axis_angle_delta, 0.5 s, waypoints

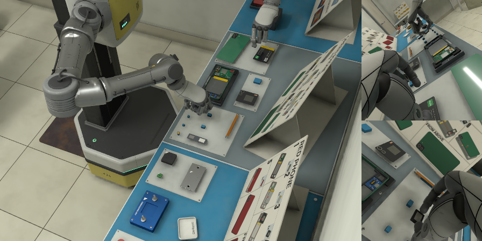R 555 -283 39, -3 0 -100, 100 9 -3, 8, tips 17 34 122, 18 67 124, 7 48 69, -11 45 62. L 642 96 63, 0 -21 -98, 0 98 -21, 28, tips 15 -20 122, 17 -82 124, 7 -47 81, -11 -43 72. Camera 1024 -1226 1292, -31 55 -78, 91 42 -7

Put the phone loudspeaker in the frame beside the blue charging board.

right position: -0.7 6.0 0.3; rotation: 0.19 0.90 0.39 2.4; gripper: 0.0; thumb: 0.1 0.5 -0.1; index: 0.1 -0.4 -0.2; middle: 0.0 0.0 0.0; ring: 0.0 0.0 0.0
left position: 0.0 0.0 0.0; gripper: 2.8; thumb: 0.1 0.0 0.0; index: 0.0 0.0 0.0; middle: 0.0 0.0 0.0; ring: 0.0 0.0 0.0
